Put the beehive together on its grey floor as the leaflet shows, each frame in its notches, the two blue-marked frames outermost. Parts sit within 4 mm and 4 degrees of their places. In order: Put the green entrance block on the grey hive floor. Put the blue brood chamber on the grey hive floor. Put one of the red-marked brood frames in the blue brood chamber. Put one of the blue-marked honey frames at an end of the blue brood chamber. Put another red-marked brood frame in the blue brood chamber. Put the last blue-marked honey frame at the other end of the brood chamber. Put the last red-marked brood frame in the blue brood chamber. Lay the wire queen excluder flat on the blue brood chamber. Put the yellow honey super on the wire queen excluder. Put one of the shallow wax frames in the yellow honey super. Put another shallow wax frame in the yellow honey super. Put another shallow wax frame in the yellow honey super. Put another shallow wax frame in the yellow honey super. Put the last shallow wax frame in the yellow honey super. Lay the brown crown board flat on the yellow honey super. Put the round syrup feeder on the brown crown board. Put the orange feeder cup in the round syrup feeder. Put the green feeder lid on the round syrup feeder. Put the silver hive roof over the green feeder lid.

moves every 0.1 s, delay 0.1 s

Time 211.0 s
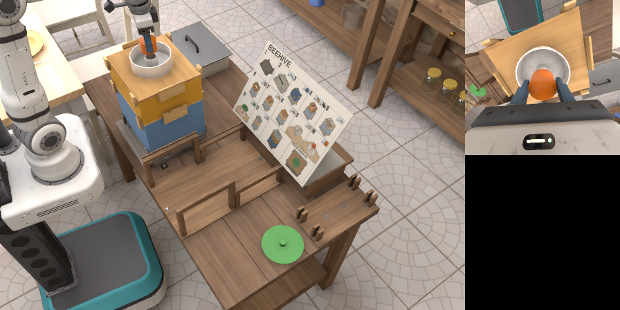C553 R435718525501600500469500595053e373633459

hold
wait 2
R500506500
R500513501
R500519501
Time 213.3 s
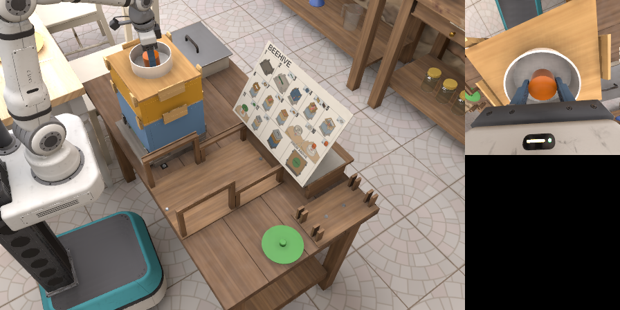C553 R435733525500600500469500595053e377634464

hold
hold
R500497500
R500490500
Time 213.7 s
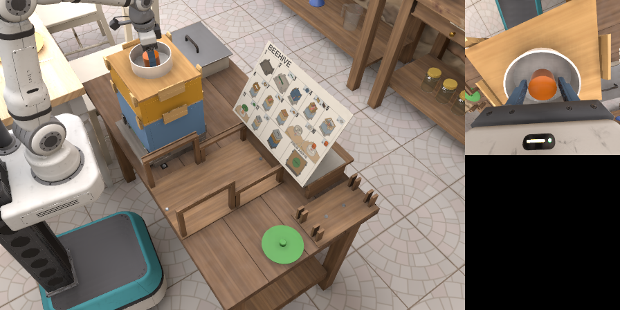C553 R435733525500600500469500595064e377634464

R500481499
R502472498
R508469491
R522476479
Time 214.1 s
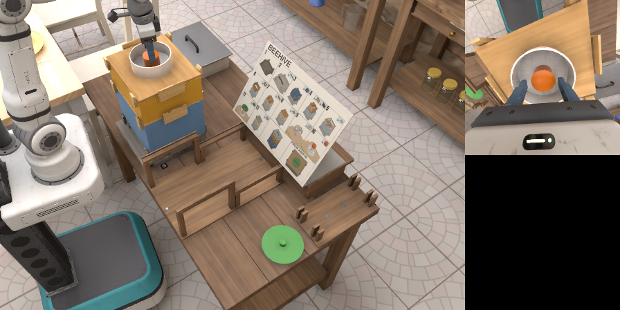C553 R436724524500600500469500595064e375634461

R534487468500500500472
R540496462
R540503461
R540509461
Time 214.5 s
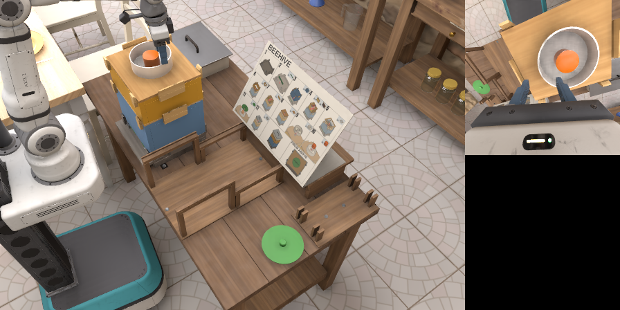C553 R449719511500600501469499595051e376634459

R540514461
R539518462
R537522462
R536525463
